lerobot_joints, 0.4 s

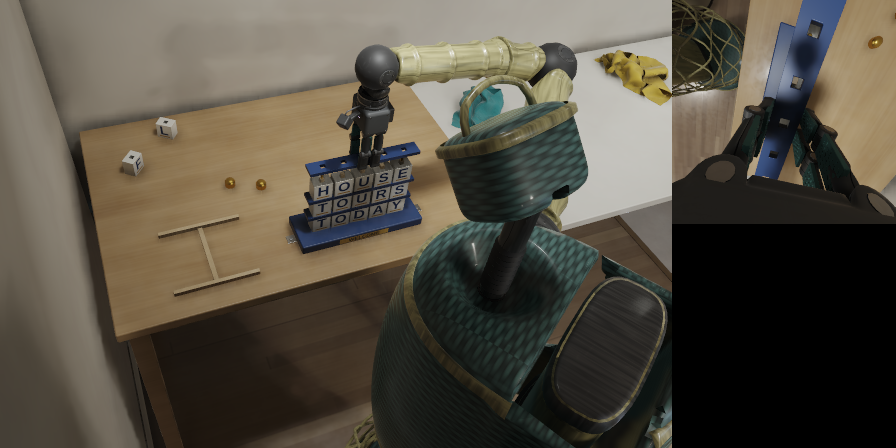R joints 113 72 91 135 -69 -101 7, 477 -296 236, 0 0 -100, 84 -54 0, 36. Torso joints 588. Base. Camera -58 623 1178, 36 -56 -75, -80 -60 6
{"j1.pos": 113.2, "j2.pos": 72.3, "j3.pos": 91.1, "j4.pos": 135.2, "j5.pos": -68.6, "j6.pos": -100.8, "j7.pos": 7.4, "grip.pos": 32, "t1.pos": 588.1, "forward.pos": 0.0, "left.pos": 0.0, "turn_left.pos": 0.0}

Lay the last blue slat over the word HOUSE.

{"j1.pos": 112.8, "j2.pos": 72.5, "j3.pos": 90.6, "j4.pos": 135.6, "j5.pos": -69.2, "j6.pos": -100.2, "j7.pos": 7.5, "grip.pos": 22, "t1.pos": 588.2, "forward.pos": 0.0, "left.pos": 0.0, "turn_left.pos": 0.0}
